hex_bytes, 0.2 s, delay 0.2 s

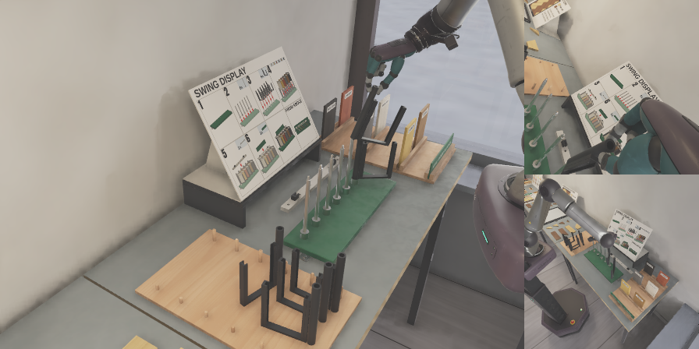R 288 456 1148, -28 96 -4, -94 -28 -18, 2, tips 16 35 124, 16 59 125, 7 45 63, -10 43 56, -22 41 51. Base. Camera 773, 1 53 85, 100 -1 0

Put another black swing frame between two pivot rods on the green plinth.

8047F7818800800800FFF800800800800800800800800800800800800800800800800800800
